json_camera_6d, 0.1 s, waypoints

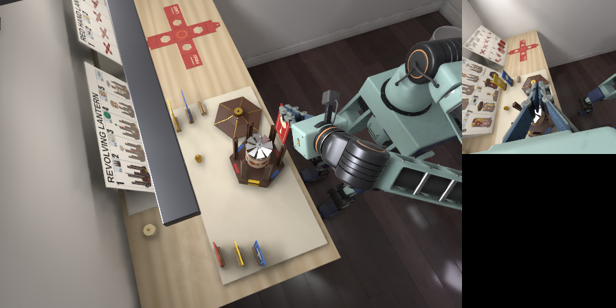R 142 -106 696, -26 -44 86, 94 -32 12, 2. Base. Camera 893, -3 -42 -91
{"arm": {"position": [0.142, -0.106, 0.696], "rotation": [-0.225, -0.839, -0.496, 0.938, -0.323, 0.122], "gripper": 0.002}, "base": [0.000, 0.000, 0.000]}

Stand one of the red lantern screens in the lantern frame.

{"arm": {"position": [0.141, -0.102, 0.702], "rotation": [-0.223, -0.838, -0.498, 0.936, -0.326, 0.130], "gripper": 0.000}, "base": [0.000, 0.000, 0.000]}
